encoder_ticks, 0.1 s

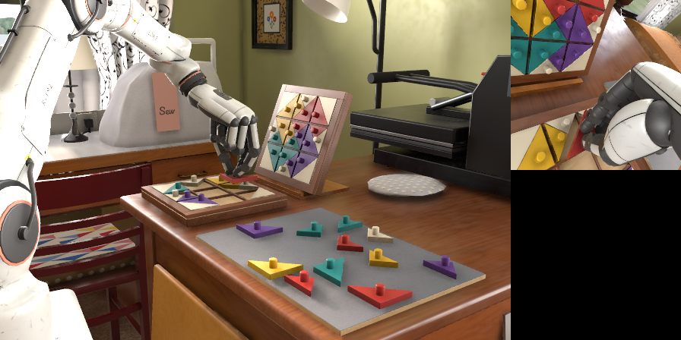R joints -51 35 72 -68 95 77, 578 414 80, 2 -2 -100, 71 -70 3, 0, tips 22 55 177, 34 74 179, 9 78 178, -14 61 79, -31 60 72. Torso joints 370. Camera 89 -664 371, 44 87 -24, 89 -45 0
1469,2450,2873,1275,3132,2922,0,22,55,177,34,74,179,9,78,178,-14,61,79,-31,60,72,370

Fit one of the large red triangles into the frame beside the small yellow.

1473,2454,2870,1289,3117,2902,0,23,66,173,32,69,177,8,73,176,-14,62,79,-31,60,72,370
